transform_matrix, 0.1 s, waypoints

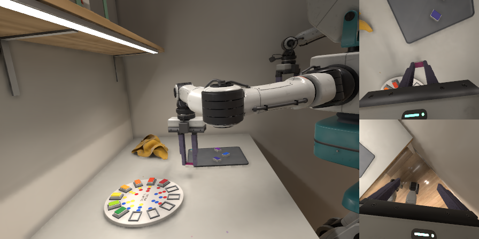R 407 -170 997, 0 0 -100, 0 -100 0, 128. L 381 461 839, 0 0 -100, -76 -65 0, 30. Camera -257 863 1165, 84 -49 -21, -52 -85 -8
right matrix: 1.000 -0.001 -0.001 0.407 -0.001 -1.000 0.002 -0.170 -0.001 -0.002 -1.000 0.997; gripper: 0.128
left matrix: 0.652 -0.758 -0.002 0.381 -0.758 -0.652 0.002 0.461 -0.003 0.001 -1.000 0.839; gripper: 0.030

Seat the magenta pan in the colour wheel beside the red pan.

right matrix: 1.000 -0.007 -0.001 0.407 -0.007 -1.000 0.001 -0.169 -0.001 -0.001 -1.000 0.997
left matrix: 0.854 -0.520 -0.001 0.354 -0.520 -0.854 -0.002 0.514 0.000 0.002 -1.000 0.839; gripper: 0.025
